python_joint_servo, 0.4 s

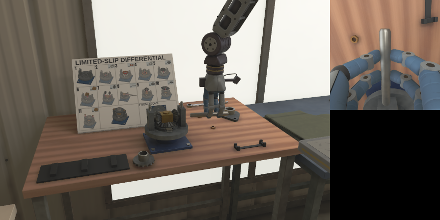R joints -36 39 109 -1 32 -135, 653 314 99, 1 0 -100, -99 14 -1, 9, tips 18 -11 146, 18 14 145, -18 13 146, -18 -12 146. Torso joints 515. Base. Camera -239 705 496, 90 -22 -37, -24 -97 -2
arm.servo_j([-0.634, 0.684, 1.900, -0.019, 0.551, -2.353])
arm.gripper.move(0.009)
arm.move_thumb(0.018, -0.011, 0.146)
arm.move_index(0.018, 0.014, 0.145)
arm.move_middle(-0.018, 0.013, 0.146)
arm.move_ring(-0.018, -0.012, 0.146)
torso.move(0.515)
base.move(0.000, 0.000, 0.000)

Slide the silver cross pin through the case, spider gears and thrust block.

arm.servo_j([-0.632, 0.702, 1.834, -0.006, 0.603, -2.504])
arm.gripper.move(0.000)
arm.move_thumb(0.018, 0.015, 0.131)
arm.move_index(0.018, -0.022, 0.123)
arm.move_middle(-0.018, -0.023, 0.123)
arm.move_ring(-0.018, 0.024, 0.122)
